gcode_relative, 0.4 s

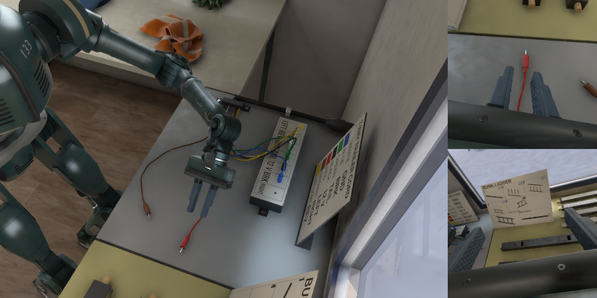R 369 -453 433, 89 30 -34, 28 -96 -9, 110. L 537 68 77, 8 -74 -67, -100 -3 -9, 25. Base. Camera 806 -364 919, -28 58 -77, 87 48 4

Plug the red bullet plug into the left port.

T2 G91 G1 X-1.3 Y-24.5 Z-29.8 A-5.4 B4.6 C4.4 S25.0
